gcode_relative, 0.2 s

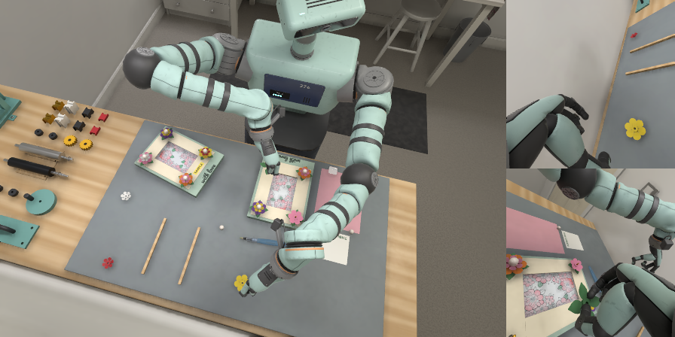R 389 -12 132, 0 0 -100, 82 57 0, 5, tips 14 25 91, 15 48 93, 6 37 55. L 708 33 133, 0 1 -100, -79 61 0, 37, tips 13 -6 95, 13 -73 95, 5 -37 62. Base. Camera 811 14 911, -46 -8 -88, -24 97 4

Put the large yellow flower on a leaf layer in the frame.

T1 G91 G1 X-0.6 Y1.8 Z0.3 A0.0 B0.0 C0.0 S0.0
T2 G91 G1 X-0.4 Y2.2 Z0.5
M100 (base) -0.1 -4.6 0.0
